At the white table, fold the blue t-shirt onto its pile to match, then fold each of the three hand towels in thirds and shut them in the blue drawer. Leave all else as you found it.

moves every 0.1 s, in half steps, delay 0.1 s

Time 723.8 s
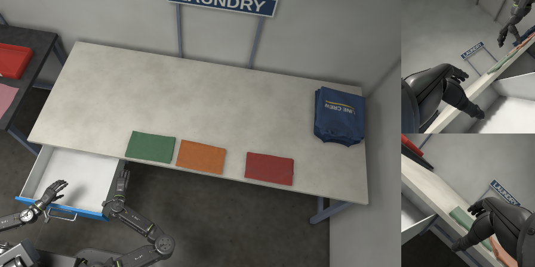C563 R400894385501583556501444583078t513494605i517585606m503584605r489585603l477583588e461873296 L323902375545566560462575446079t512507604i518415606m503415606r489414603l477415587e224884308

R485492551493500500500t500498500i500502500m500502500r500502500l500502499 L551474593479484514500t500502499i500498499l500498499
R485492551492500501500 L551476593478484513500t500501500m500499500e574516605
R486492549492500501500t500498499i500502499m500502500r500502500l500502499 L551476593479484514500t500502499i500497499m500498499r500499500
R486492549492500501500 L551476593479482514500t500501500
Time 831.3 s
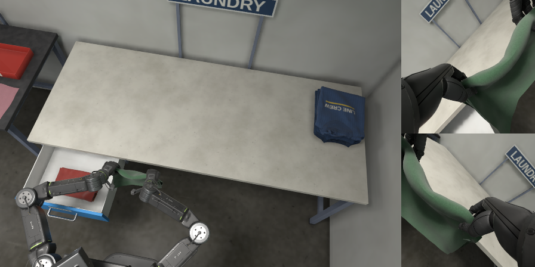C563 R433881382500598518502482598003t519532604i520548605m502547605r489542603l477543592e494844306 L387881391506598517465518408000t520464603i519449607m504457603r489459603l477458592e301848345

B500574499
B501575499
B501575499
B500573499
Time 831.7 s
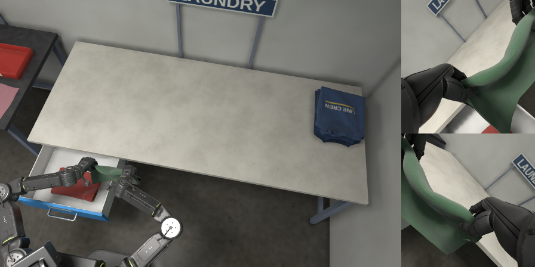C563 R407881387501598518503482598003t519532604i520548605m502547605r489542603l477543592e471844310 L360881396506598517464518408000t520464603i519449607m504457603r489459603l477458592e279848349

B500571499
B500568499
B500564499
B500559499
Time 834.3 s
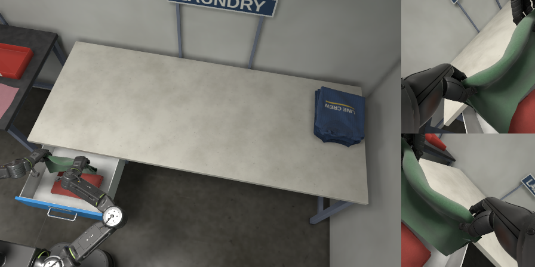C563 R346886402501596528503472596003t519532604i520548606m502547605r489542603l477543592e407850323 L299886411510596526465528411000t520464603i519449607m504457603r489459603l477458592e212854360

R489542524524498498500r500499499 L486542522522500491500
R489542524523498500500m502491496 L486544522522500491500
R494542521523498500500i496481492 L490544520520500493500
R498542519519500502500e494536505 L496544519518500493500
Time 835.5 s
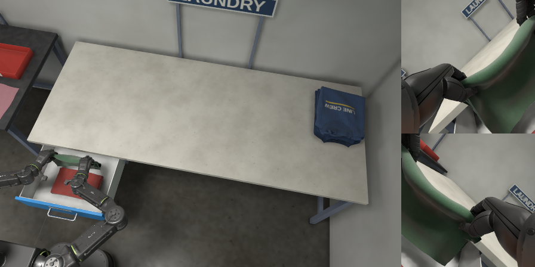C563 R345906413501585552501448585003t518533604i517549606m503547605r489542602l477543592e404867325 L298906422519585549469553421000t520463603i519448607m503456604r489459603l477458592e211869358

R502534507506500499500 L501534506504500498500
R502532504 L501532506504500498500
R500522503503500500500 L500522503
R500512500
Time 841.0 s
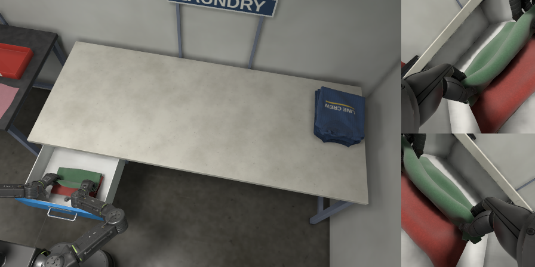C563 R340942386500599511501489599003t518532604i517549606m503546605r489541602l477543592e403876323 L292942395504599510465511407000t520464603i519449607m504457603r489459602l477458592e211878356

R500508493 L499506494
hold
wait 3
R499498494 L498498493
R497496490 L498498489t497473485
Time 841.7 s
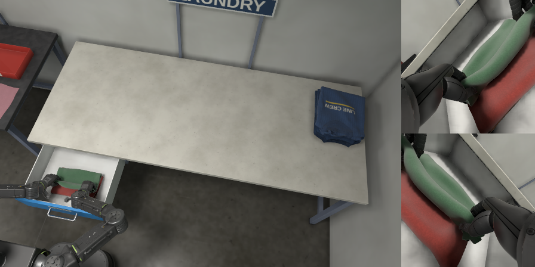C563 R340944385500600509501491600003t518532604i517549606m503546605r489541602l477543592e403876323 L292944394503600508464509407000t520464603i519449607m504457603r489459602l477458592e211879356

R498496489497500500500t498523489i499486494m500494497r500502500l500502500 L498496489496500502500t496481490i498518493m500502499r500497500l499497500
R497496490493500500500t496510497i500494498m500499499r500505500l500505500 L499496492493500502500t494494498i499509497m500498501r500494500l500495500
R498496493t495494500i501505499m500508500r500512500l499512500 L499496494493500502500t493510501i499498499m500489502r500487500l499488500
R499494494494500501500t494498500i501500499m501502500r501506500l500505500 L499496494t492506501i499503499m500494502r500494500l500494500
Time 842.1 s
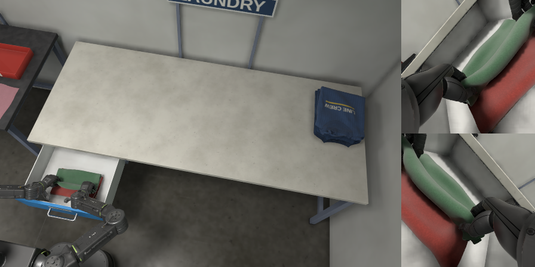C563 R340943383500600508502492600004t518532605i517549606m503547605r489543602l477545592e403876323 L292943393503600507464508407000t520465604i518449607m503456604r489457602l477455592e211878356

R498494493494500501500t494493499i501504499m501506500r501508500l500506500 L498494493496500502500t492511501i499498499m500491501r500492500l500493500
R499492492t495496499i500502500m501503500r500503500l501503500 L497492490496500502500t495506500i500500499m500498500r500498500l501497500
R497492490494500501500t496491499i500508500m500509500r500508500l501508500 L497492490496500502500t497510499i500493499m500494500r500493500l500492500
R499490492494500501500t499496500i500503500m500503500r500503500l500505500 L500490490495500504500t500501500i500498500m500499500r500498500l500498500
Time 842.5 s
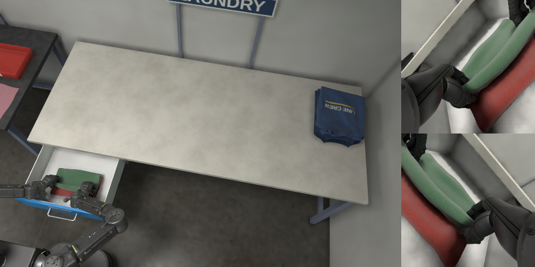C563 R339943383500600504502496600017t512525604i518554605m504554605r490553602l476553592e403875323 L292943392502600504464505407016t511476605i517448605m503446605r489447602l477446592e211878356

R499488492493500500500t501494500i500506500m500506500r500507500l500508500 L500488490493500502500t502504500i500494500m500495500r500494500l500494500
R499486492493500500500t502498500i500502500m500502500r500504500l500504500 L500486490493500502500t502501500i500497500m500497500r500497500l500497500
R498486489493500500500t502493500i500507500m500507500r500508500l500508500 L498486489493500502500t501507500i500492500m500492500r500492500l500491500
R498484486490500500500t501498500i500503500m500502500r500503500l500503500 L497484488490500503500t500501500i500498500m500498500r500498500l500498500
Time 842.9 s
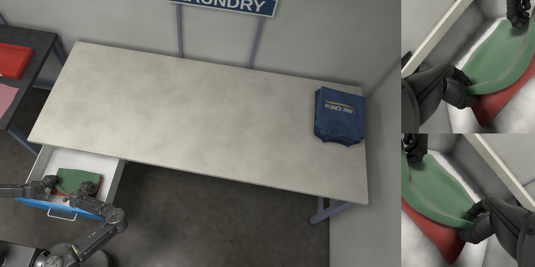C563 R339941381500600501502499600029t512518604i518560605m504560605r490560602l477562592e403874324 L292941390500600501464501407026t512480605i517442605m503442605r489441602l477440592e211876356

R496480485490500500500t500493500i500507500m500507500r500507500l500507500 L496482485489500504500t500505500i500494500m500494500r500494500l500494500
R495476484487500500500t500498500i500502500m500502500r500502500l500502500 L498476483489500504500t500502500i500498500m500498500r501498500l500499500
R496472482487500500500t500493500i500507500m500507500r500507500l500507500 L496472482488500506500t500507500i500493500m500493500r501493500l500494500
R497468480487500500500t500498500i500502500m500502500r500502500l500502500e504470505 L496468482488500506500t500502500i500499500m500499500r500499500l500499500
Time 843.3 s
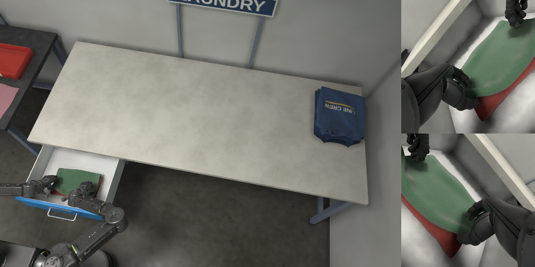C563 R339938379500600496502504600041t512513604i518566605m504566605r490567602l477568592e404872324 L291939388499600496464496407036t512485605i517436605m503436606r489436603l477434592e210874357

R496460479487500500500t500493500i500507500m500507500r500506500l500506499e504468505 L496460482488500506500t501506500i500494500m500494500r500494500l500494500
R494456481487500500500t500493500i500507500m500507500r500507500l500506498 L497456480489500504500t501509500i500491500m500491500r500491500l500493500
R496466485r500506500 L498464483
Rl500502499 L497478490494500501500
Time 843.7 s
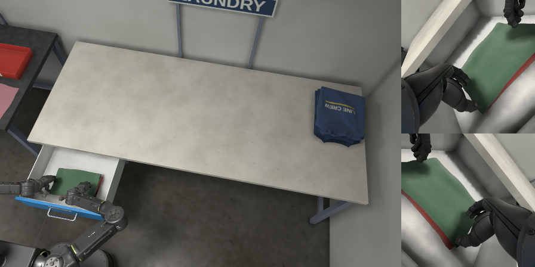C563 R338933376500599489502511599054t512506604i518573605m504573605r489573602l477575591e404868325 L291933385496599489465489407050t513492605i517429605m503429606r490429603l477427592e210871358

Rl501499500 Lt500502500l500498499
Rl501498501 Ll500498499
R500498500
Rl500500501
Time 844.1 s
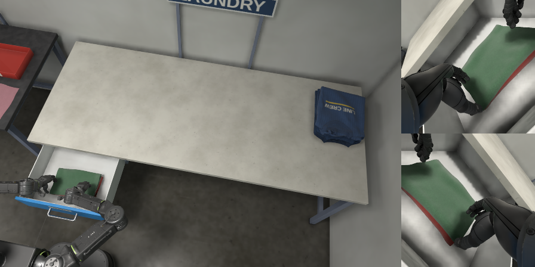C563 R338930375500599486502514599060t512503604i518576605m504576605r489576602l477576591e405866325 L290930384495599487465486407060t513497605i517424605m503424606r490424603l477424591e210870358

R502482504503500500500l500501500 L500482503506500499500t500498500i500502500m500501500r500501500l500501501e500488503
R504452511511500498500 L503452510516500495500t500491500i500505500m500502499e494478501
R508424516518500499500 L502424517524500491500t500499500i500501500m500500499r500502500l500502501e482468497
R510406520523500500500 L502408521530500487500t500490500i500506500m500504500
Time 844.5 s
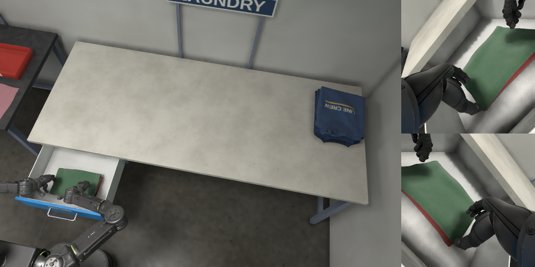C563 R338928376500599488502512599060t512503604i518576605m504576605r489576602l477576591e405865325 L290928385496599490465489407056t513494605i517427605m503425605r490425603l477423591e209868358

R516412525523494500500 L499410522532502487500t500502499i500499500m500502500r500502500
R526430532517484500500 L492426521534506485500i500499500
R537450538512476501500 L487444520535510484500t500504500i500498500
R544462541509472502500 L483456520536512482500
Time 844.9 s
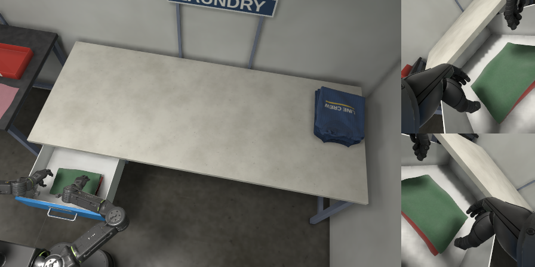C563 R341915380500600500499500600060t512503604i518576605m504576605r489576602l477577591e408860322 L291914389503600507463507407051t513492604i517428605m503428605r490427603l477425592e205864356

R546466542506470502500 L481460518536512482500i500501500m500501500r500501500l500501500
R549468541506470502500 L481460518536512482500
R549468541506468502500e518480476 L483460520536512482500t500497500i500502500r500501500l500501500
R549466541509468502500e516482479 L482462521536512482500t500499500i500501500
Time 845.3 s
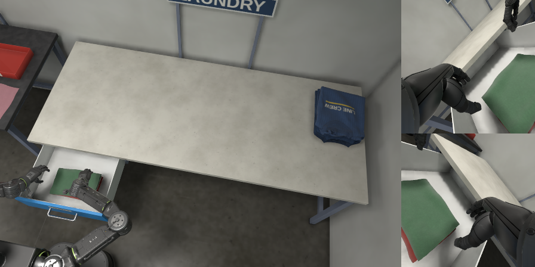C563 R348909387499600503483497598060t512503604i518576605m504576605r489576602l477577591e412857317 L288907393513596525459529413052t513493605i517428605m503428605r490427603l477426592e198864351

R548466543509468502500e512482484 L480462520537512480500t500498500i500502500m500501500r500501500l500501500
R548466543507470500500 L481460518537512480500t499500500i500501500
R541472536506476502500 L484468515531510486500
R526480522504484501500 L491480508520506490500t500501500i500499500
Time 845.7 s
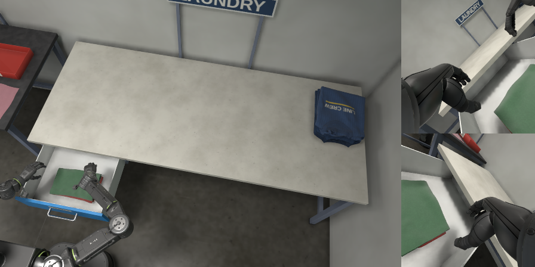C563 R355904394497600506466493594060t512503604i518576605m504576605r489576602l477577591e414854314 L286901397525587543458550424049t513491605i517430605m503429605r490428603l477427592e191865344

R513490510
hold
L498498499
hold
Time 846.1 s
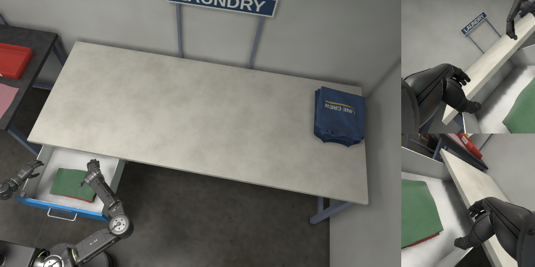C563 R358902397497600508459492591060t512503604i518576605m504576605r489576602l477577591e415853313 L285898398530582549458558430050t513492605i517429605m503429605r490428603l477427592e189866342

B500499500
B499492500
B497479500
B495464500
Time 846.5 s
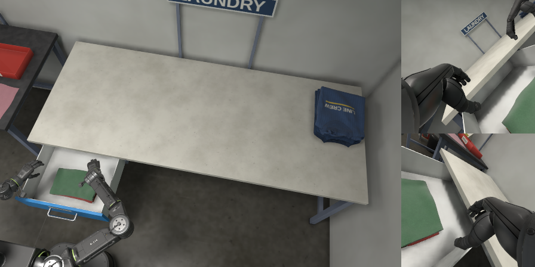C563 R359902397497600508459492591060t512503604i518576605m504576605r489576602l477577591e416853313 L286899398530582549459558430050t513492605i517429605m503429605r490428603l477427592e190866341

B494451500
B493443499
B492440499
B492442500
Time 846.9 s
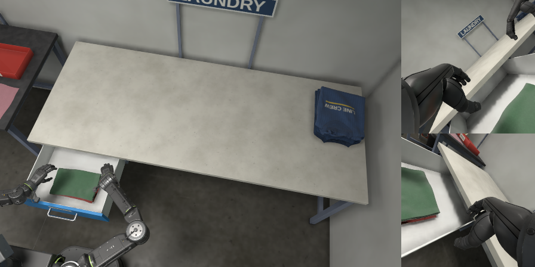C563 R381902390496600508459491591060t512503604i518576605m504576605r489576602l477577591e433853307 L307898391530582549458558430050t513492605i517429605m503429605r490428603l477427592e208866336

B493448500
B495459500
B497473500
B498488500
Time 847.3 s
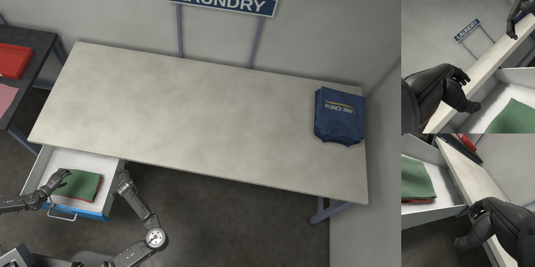C563 R400902384496600508459491591060t512503604i518576605m504576605r489576602l477577591e454853300 L326898385529582550458558430050t513492605i517429605m503429605r490428603l477427592e228866329

hold
hold
hold
hold
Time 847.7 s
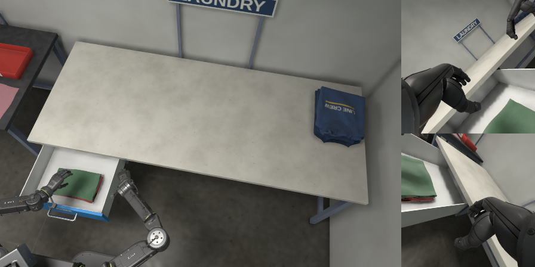C563 R400902383497600508459492591060t512503604i518576605m504576605r489576602l477577591e457853299 L326898384530582549458558430050t513492605i517429605m503429605r490428603l477427592e231866327

hold
hold
hold
L489504474509504494500t500499500i500501500
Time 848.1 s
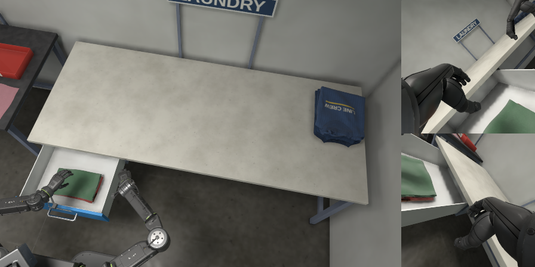C563 R401902383497600508459491591060t512503604i518576605m504576605r489576602l477577591e457853299 L327898384530582549458558430050t513492605i517429605m503429605r490428603l477427592e231866328

L483510450516508489500r500501500l500501500
L475516429522512484500t500495500i500503500m500501500
L471518421525514484500t500499500i500501500m500500501
L470518420526516482500m500501500
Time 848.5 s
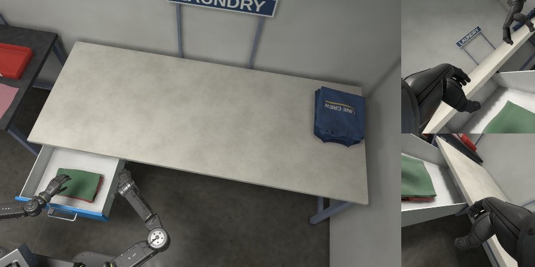C563 R401902383497600508459491591060t512503604i518576605m504576605r489576602l477577591e457853299 L325900377536576555459566437047t513490605i517431605m503430605r490429603l477428592e227868322

L470520420525516484500m500501500r500501500
L471526418521514486500
L468532419516510489500l500501500
L467538418510508490500
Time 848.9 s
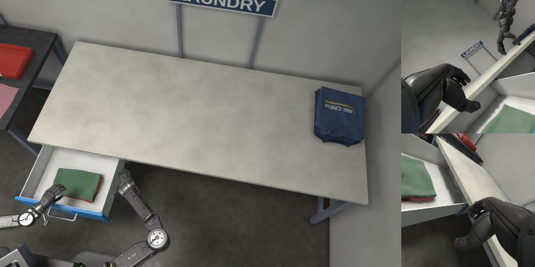C563 R401902383497600508459491591060t512503604i518576605m504576605r489576602l477577591e457853299 L320903365546564561461577449047t513490605i517431605m503431605r490430603l477428592e221869311

L464540418510506490500
L464540418509506492500
L464540418509506492500t500499500r500501500
L464540418509506492500m500501500
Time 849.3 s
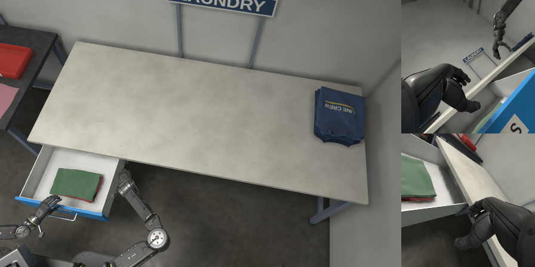C563 R401902383497600508459492591060t512503604i518576605m504576605r489576602l477577591e457853299 L315909352551558563463581455047t513490605i517431605m503431605r490430603l477429592e218869304

L466544422509504492500
L473554435506492495500
L486564452502478497500e519558514
L494574465500466500500e532584521
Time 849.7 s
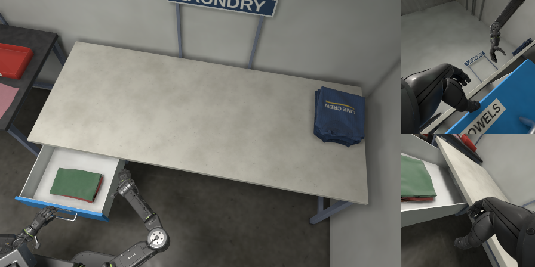C563 R401902383497600508459492591060t512503604i518576605m504576605r489576602l477577591e457853299 L310916341553553566466585459046t513490605i517431605m503431605r490431603l477429592e216869300

L499576472499460502500e539600512
L499578472498458503500e540606493
L499578474496458502500l500501500e540608467
L502570481496460502500i500501500e537600448
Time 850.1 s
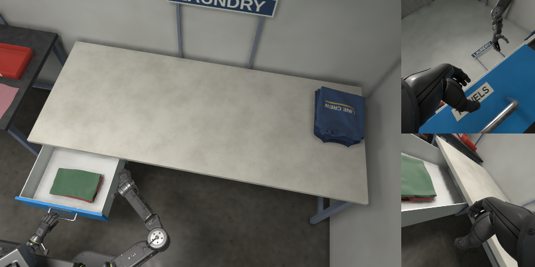C563 R401902383497600508459492591060t512503604i518576605m504576605r489576602l477577591e457853299 L309929336536554576477584452046t513490605i517431605m503431605r490431603l477429592e223887300

L503562490496462502500i501500500r500501499e535590434
L502554497493466502500t500495500i500503500m500501500e534576428
L501550498493468502500t500499500i500501500m500501500e533566430
L500536500495478504500e525544449
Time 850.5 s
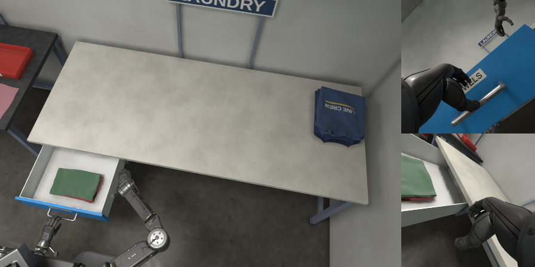C563 R401902383497600508459491591060t512503604i518576605m504576605r489576602l477577591e457853299 L309938336522556580486583446043t513488605i518432605m503432605r490432602l477430592e227898293

hold
L498506499499494502500t500501500
hold
hold
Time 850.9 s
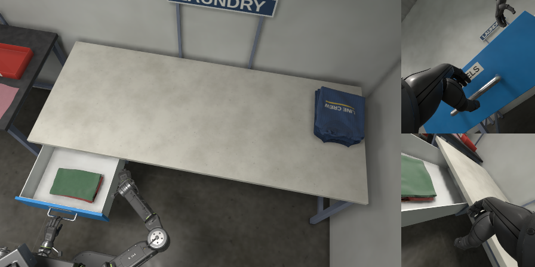C563 R401902383497600508459492591060t512503604i518576605m504576605r489576602l477577591e457853299 L309942336515557581489582444043t513488605i518432605m503432605r490432602l477430592e231904286

hold
L502504507t500499500i500501500m500501500r500501500l500501500
L505510514i500502500m500502500r500502500l500502500e505508496
L504514521t500494500i500503500e508512493
L505516524t500498500i500502500m500502500e510512490
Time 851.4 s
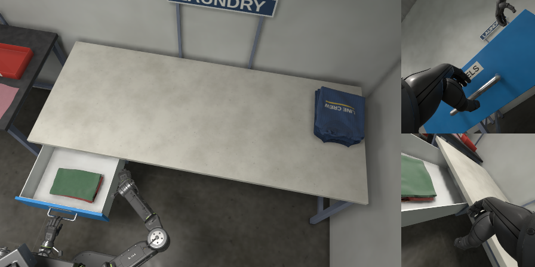C563 R401902383497600508459492591060t512503604i518576605m504576605r489576602l477577591e457853299 L309942337515557581489582444042t513488605i518433605m503433605r490433602l477431592e231904286

L505518524t500494499i500503500m500502500r500501500l500501500e510512493
L505518524t500500499i500501500m500502500r500502500l500502500e510512493
L505518524t500496500i500502500e510514493
L504516521t500502500i500501500e510514493
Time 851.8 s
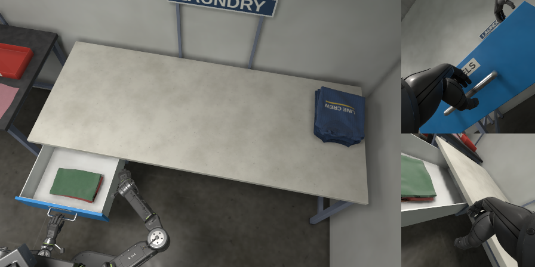C563 R401902383497600508459491591060t512503604i518576605m504576605r489576602l477577591e457853299 L310945341515557581489582444034t513483604i518436605m503436605r490434602l477433592e233906285

L504510515i501500500e508510493
Li500499500
hold
L500500500
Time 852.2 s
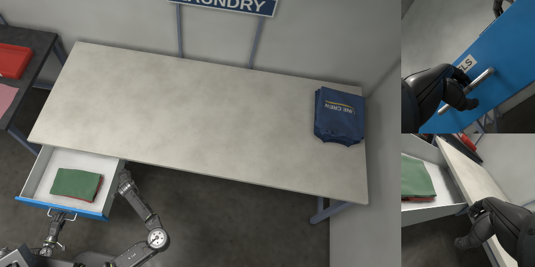C563 R401902383497600508459492591060t512503604i518576605m504576605r489576602l477577591e457853299 L310947344515557580489582444036t513485604i518437605m503436605r490435602l477434592e234908284

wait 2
Lt500496500i500505500m500505500r500504500l500505500
hold
Lt500496500r500504500l500504500e502502491
Lt501493499i500503499
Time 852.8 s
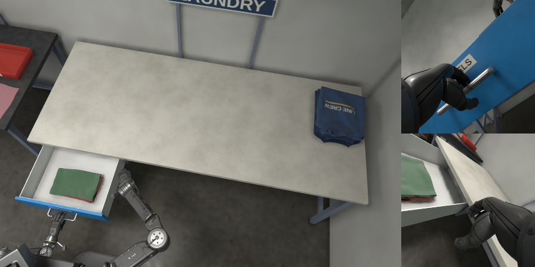C563 R401902383497600508459492591060t512503604i518576605m504576605r489576602l477577591e457853299 L310948344515557580489582444030t513482604i518440605m503440605r490438602l477438592e234908284

Lt500500501i500501500
L500500497t500495499i500503499m500502499
Lt501486496i500508498m500505498
Lt500501500i500499500m500500501
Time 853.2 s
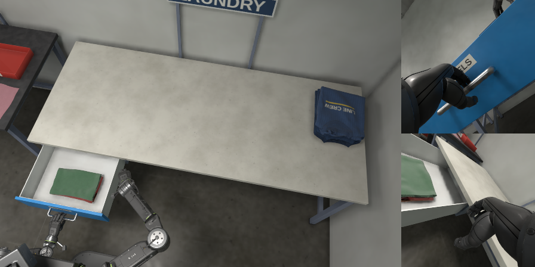C563 R401902383497600508459491591060t512503604i518576605m504576605r489576602l477577591e457853299 L310948344515557580489582444024t513479604i518442605m503442605r490440602l477439592e234908283

Lt499501501i500501501m500503501r500504500l500505500
Lt499503501i500497501m500499500r500506500
Lt501489497i500505499m500503499
Lt500501500i500500501m500500501
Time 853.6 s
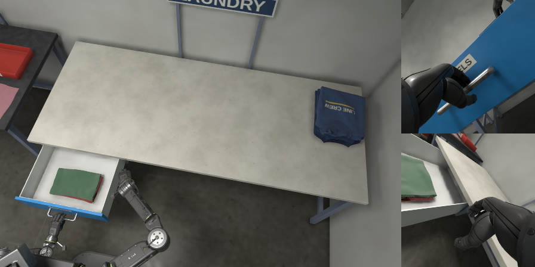C563 R401902383497600508459492591060t512503604i518576605m504576605r489576602l477577591e457853299 L310948344515557580489582444018t513475604i518445605m503445605r490444602l477443592e234908283

Lt501493498i500505499m500503499
Lt499505502i500499500m500501500
Lt500496499i500503499m500502499
Lt501487496i500507498m500504499
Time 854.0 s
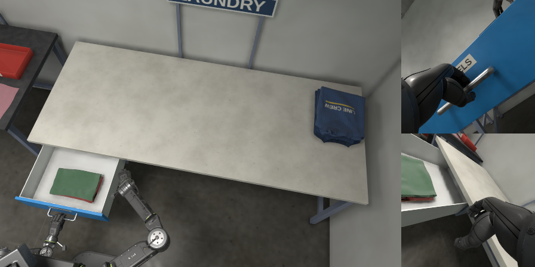C563 R401902383497600508459492591060t512503604i518576605m504576605r489576602l477577591e457853299 L310948344515557580489582444012t513471603i518447604m503446605r490446602l477444592e234908283

Lt500500502i500502501m500503501r499504500l500505500
Lt499508502i500500501m500503501
Lt499509502i500500502m500503501r500504500l500505500
Li500503500m500505500r500504500l500505500
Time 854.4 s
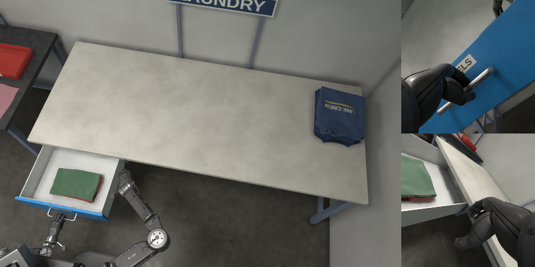C563 R401902383497600508459492591060t512503604i518576605m504576605r489576602l477577591e457853299 L310948344515557580489582444009t512472604i518450605m503450605r489450602l477448592e234908283

Li500505500m500505500r500504500l500505500
Li500505500m500505500r500504500l500500499
Li500505500m500504500r500505500l500499499
Lt501493499i500503499m500501499r500506500l500502499
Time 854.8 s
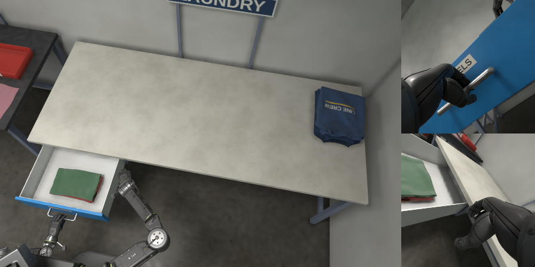C563 R401902383497600508459492591060t512503604i518576605m504576605r489576602l477577591e457853299 L310948344515557580489582444007t512475604i518454606m503457605r489455602l477449592e234908283

Lt502482495i499508496m500503498l500501500
Lt503473488i499514492m500505496r501504498
Lt503475486i499514492m501506496r501505498l501502500
Lt503477488i497514493m501505497r501505498
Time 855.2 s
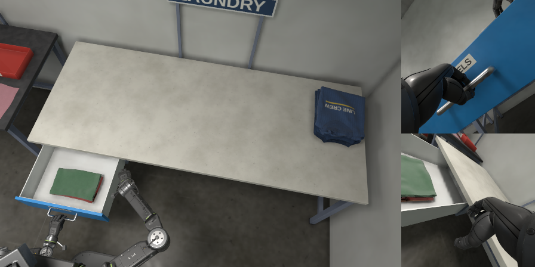C563 R401902383497600508459492591060t512503604i518576605m504576605r489576602l477577591e457853299 L310948344515558580489582444000t513465602i520458604m503460603r489459602l477450592e234908283

Lt503479489l501503499
Lm500504499l501504499
Lt503478489r501504498
Li497514493l501503499
Lm500504498
hold
Lt503477488
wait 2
L500498500
L500498503e503504490
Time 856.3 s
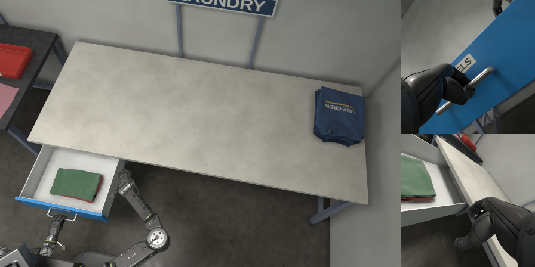C563 R401902383497600508459492591060t512503604i518576605m504576605r489576602l477577591e457853299 L310948344515557580489582444000t513465602i519458604m505462603r489460602l477451592e234908283

L501498506l502503499e505506486
L501498508e506506485
L503498510r501502499e504506491
L503498512l500501500
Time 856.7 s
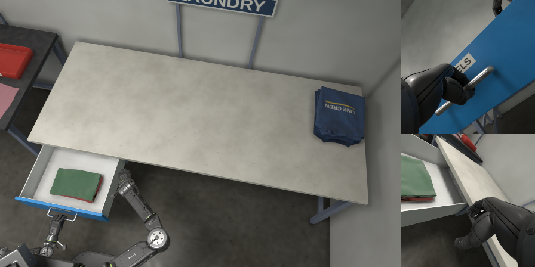C563 R401902383497600508459491591060t512503604i518576605m504576605r489576602l477577591e457853299 L310948345515557580489582444000t513465602i519460604m505462603r490462601l478452591e235909281

L504498518t504477488r500500501
L505498524
L507496528l501502499
L507496530i497514494r500502499
